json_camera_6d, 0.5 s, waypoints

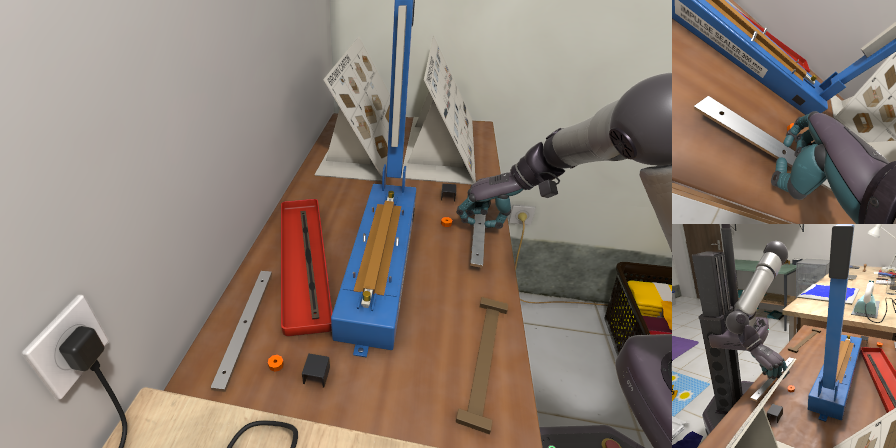R 318 5 950, -4 79 61, -96 -20 21, 9, tips 18 30 107, 18 63 108, 7 44 63, -10 42 56, -22 41 52. Base. Camera 596, -4 -81 -59
{"arm": {"position": [0.318, 0.005, 0.950], "rotation": [-0.288, 0.573, -0.767, -0.957, -0.203, 0.208], "gripper": 0.009, "thumb": [0.018, 0.030, 0.107], "index": [0.018, 0.063, 0.108], "middle": [0.007, 0.044, 0.063], "ring": [-0.010, 0.042, 0.056], "little": [-0.022, 0.041, 0.052]}, "base": [0.000, 0.000, 0.000]}

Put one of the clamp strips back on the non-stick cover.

{"arm": {"position": [0.318, 0.004, 0.949], "rotation": [-0.288, 0.573, -0.767, -0.957, -0.202, 0.208], "gripper": 0.000, "thumb": [0.018, 0.039, 0.102], "index": [0.020, 0.052, 0.102], "middle": [0.007, 0.045, 0.062], "ring": [-0.010, 0.042, 0.056], "little": [-0.020, 0.039, 0.053]}, "base": [0.000, 0.000, 0.000]}
